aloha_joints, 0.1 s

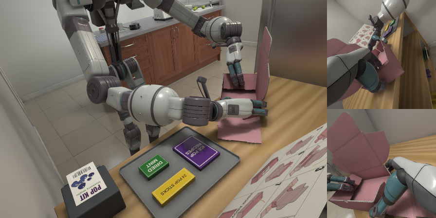R joints 50 11 -23 63 83 -68 -1, 778 46 923, -41 76 -51, 88 47 -1, 119, tips 23 -22 146, 30 144 143, 5 142 148. L joints 33 49 -30 110 59 -49 -29, 667 219 927, 35 -1 -94, -52 83 -21, 43, tips 22 -29 153, 30 -93 154, 6 -92 154. Torso joints 545. Base. Camera 1120 -558 1363, -68 49 -54, 65 75 -14
[0.578, 0.849, -0.523, 1.921, 1.021, -0.851, -0.498, 0.36, 0.022, -0.029, 0.153, 0.030, -0.093, 0.154, 0.006, -0.092, 0.154, 0.876, 0.188, -0.402, 1.101, 1.445, -1.180, -0.019, 1.00, 0.023, -0.022, 0.146, 0.030, 0.144, 0.143, 0.005, 0.142, 0.148, 0.545, 0.000, 0.000, 0.000]

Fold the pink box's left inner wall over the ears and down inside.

[0.649, 0.835, -0.562, 1.888, 1.026, -0.972, -0.475, 0.33, 0.022, -0.030, 0.152, 0.030, -0.089, 0.154, 0.005, -0.091, 0.154, 0.884, 0.186, -0.404, 1.089, 1.448, -1.191, -0.016, 1.00, 0.023, 0.001, 0.152, 0.030, 0.137, 0.147, 0.005, 0.127, 0.151, 0.545, 0.000, 0.000, 0.000]
